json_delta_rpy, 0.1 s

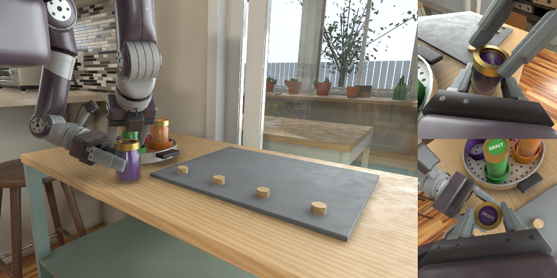R 365 -49 99, 32 55 -77, 86 -51 -1, 57. L 363 -52 48, 30 -90 -32, -95 -32 1, 59. Base. Camera -83 -546 245, 83 51 -22, 52 -85 2

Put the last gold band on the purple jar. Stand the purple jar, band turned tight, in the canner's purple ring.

{"right": {"position": {"x": 0.4, "y": 0.2, "z": -0.4}, "grip": 0.72}, "left": {"grip": 0.52}}
